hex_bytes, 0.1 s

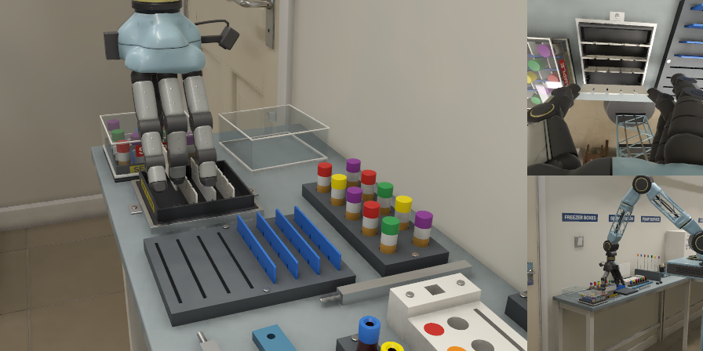R -126 285 730, 0 100 -1, 35 -1 -94, 118, tips 0 -73 176, 30 100 174, 0 68 178, -30 105 172. Camera 370, 1 41 91, 100 -1 0

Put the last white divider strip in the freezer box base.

800800800800800800537800800800800800800800800800800800800
